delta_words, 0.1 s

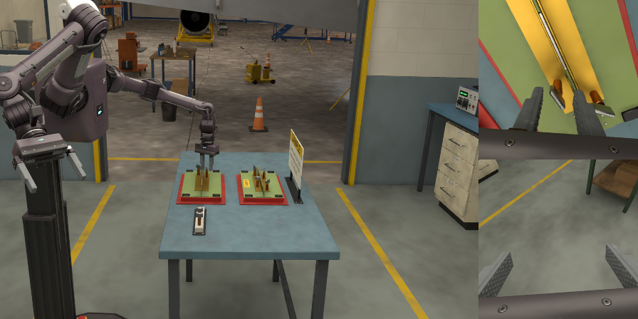R -410 408 1033, 58 60 -55, -68 -1 -73, 110. L -133 764 2167, -1 100 -1, -89 0 45, 35. Base. Camera 853, 1 31 95, 100 -3 0

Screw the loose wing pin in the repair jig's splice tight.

R right 0 tipaway 0 L right 0 close 29 B500500500
